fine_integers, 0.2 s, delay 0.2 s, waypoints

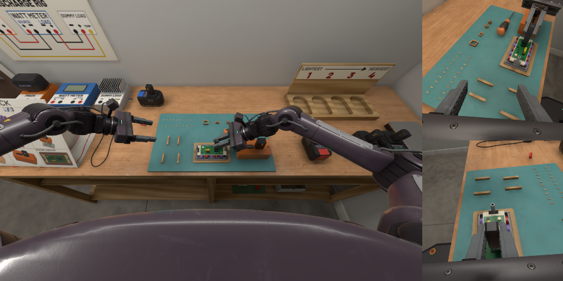R 451 -23 983, 0 82 -57, 100 0 0, 17. L 472 233 1041, 27 -74 -61, -94 -34 0, 73. Base. Head 0 58. Camera 124 1 1529, 53 0 -85, 0 -100 0
45111,-2309,98310,-16451,-16444,-8564,1698,47223,23293,104110,20033,-14007,9796,7296,0,0,0,-31,10121

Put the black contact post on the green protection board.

45311,-2309,97110,-16532,-16433,-8494,857,47201,23332,104108,20036,-14008,9795,7296,-19,-1,1,-57,10112
